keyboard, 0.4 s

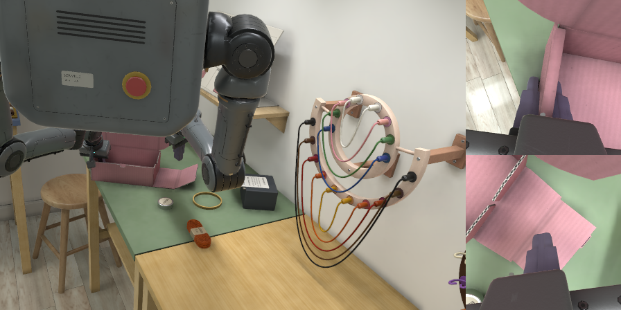R -114 623 1282, -2 96 29, 64 -21 74, 0. L -398 697 1298, 0 85 52, 100 0 0, 13. Base. Camera 722, 6 42 91, 99 -13 0

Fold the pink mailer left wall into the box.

R> d52 f13 w1 i2 e25 j7 L> x9
